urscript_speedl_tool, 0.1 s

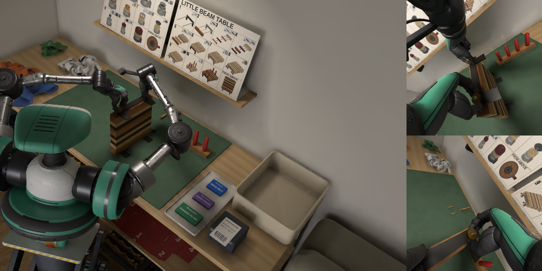R -111 1147 1497, 0 100 0, 3 0 100, 21, tips 14 29 124, 24 65 125, 6 64 125, -10 40 58, -21 40 53. L -206 1147 1381, 0 100 0, -46 0 -89, 21, tips 16 -29 124, 23 -65 125, 6 -65 125, -10 -40 59, -21 -40 53. Base. Camera 2232, 9 67 74, 99 -14 0

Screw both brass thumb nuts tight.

speedl(in_tool([-0.005, -0.006, -0.001, -0.08, -0.04, 2.03]), a=5) # right
rq_move(240) # right
set_thumb([0.000, 0.009, -0.010]) # right
set_index([0.000, -0.001, -0.010]) # right
set_middle([0.000, 0.000, 0.000]) # right
set_ring([0.001, 0.005, -0.014]) # right
set_little([0.000, 0.000, 0.000]) # right
speedl(in_tool([-0.003, 0.004, 0.009, 0.01, -0.04, 2.02]), a=5) # left
rq_move(239) # left
set_thumb([0.000, 0.000, 0.000]) # left
set_index([0.000, 0.000, 0.000]) # left
set_middle([0.000, 0.000, 0.000]) # left
set_ring([0.000, 0.000, 0.000]) # left
set_little([0.000, 0.000, 0.000]) # left
set_base([0.000, 0.000, 0.00])
